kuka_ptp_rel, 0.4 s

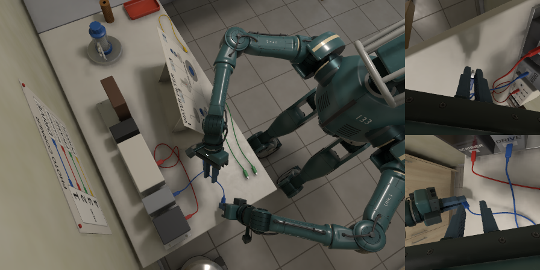R joints 101 34 -105 83 -70 46 -147, 598 -70 153, 32 53 -78, 25 -85 -47, 27. L joints 90 24 -103 71 108 -49 -86, 598 38 55, 20 -48 -86, 76 -48 44, 9. Torso joints 297. Base. Camera 791 45 1134, -24 -25 -94, -84 54 7

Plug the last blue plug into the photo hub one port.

R: PTP_REL {A1 -2.78, A2 4.00, A3 5.35, A4 2.74, A5 5.06, A6 -1.07, A7 -6.99}
L: PTP_REL {A1 -7.19, A2 2.66, A3 14.78, A4 0.64, A5 4.22, A6 6.72, A7 -30.65}
L: GRIP(0.0)
